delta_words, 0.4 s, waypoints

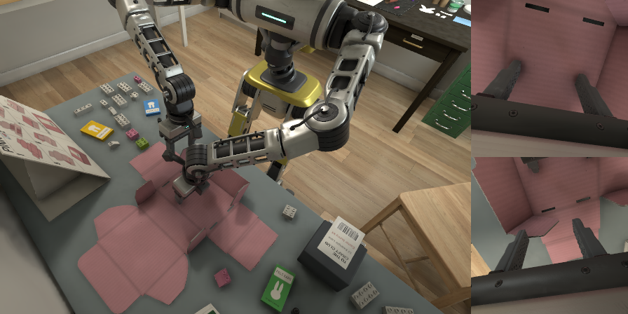R -131 604 495, -8 99 -8, -67 -11 -74, 64. L -102 682 401, -20 97 17, 67 0 74, 80. Base. Camera 699, 4 79 62, 100 -5 0

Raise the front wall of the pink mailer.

R left 24 down 14 near 28 tipaway 4 tipright 3 close 12 L right 2 down 13 away 1 tipaway 0 open 1 B500500500
